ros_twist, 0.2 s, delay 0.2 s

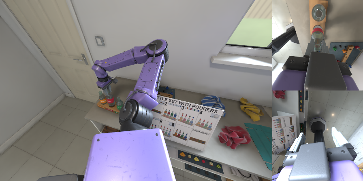R 483 -73 433, 0 0 -100, 0 -100 0, 94. L -113 567 203, 0 0 -100, 57 82 0, 25. Base. Head 85 46. Camera 57 81 703, 6 69 -72, 100 -9 0

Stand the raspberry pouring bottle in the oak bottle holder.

right_twist: {linear: {x: 0.000, y: 0.000, z: 0.000}, angular: {x: 0.00, y: 0.00, z: 0.00}}
right_gripper: {position: 0.094}
left_twist: {linear: {x: 0.000, y: 0.001, z: -0.063}, angular: {x: 0.00, y: 0.00, z: 0.00}}
left_gripper: {position: 0.000}
cmd_vel: {linear: {x: 0.000, y: 0.000}, angular: {z: 0.00}}
head: {pan: 0.00, tilt: 0.00}
